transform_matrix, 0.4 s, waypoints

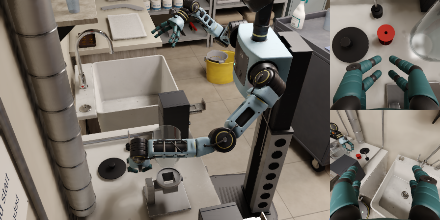R 433 -295 376, 68 49 -54, 60 -80 3, 112, tips 19 -66 131, 19 66 131, -19 66 131, -19 -66 131. L 578 283 76, 4 -44 -90, -100 -9 0, 15, tips 19 16 131, 19 -15 131, -19 -15 131, -19 15 131. Base. Camera 528 1241 1131, -5 -78 -62, -100 7 -1
right matrix: 0.421 0.600 0.681 0.433 0.346 -0.800 0.491 -0.295 0.839 0.029 -0.544 0.376; gripper: 0.112; thumb: 0.019 -0.066 0.131; index: 0.019 0.066 0.131; middle: -0.019 0.066 0.131; ring: -0.019 -0.066 0.131
left matrix: 0.082 -0.996 0.040 0.578 -0.894 -0.091 -0.439 0.283 0.441 0.000 -0.897 0.076; gripper: 0.015; thumb: 0.019 0.016 0.131; index: 0.019 -0.015 0.131; middle: -0.019 -0.015 0.131; ring: -0.019 0.015 0.131
base: 0.000 0.000 0.000

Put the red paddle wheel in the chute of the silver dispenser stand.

right matrix: 0.420 0.600 0.681 0.433 0.346 -0.800 0.491 -0.295 0.839 0.030 -0.543 0.376
left matrix: 0.063 -0.997 0.034 0.585 -0.896 -0.072 -0.439 0.229 0.440 -0.003 -0.898 0.022; ring: -0.019 0.016 0.131
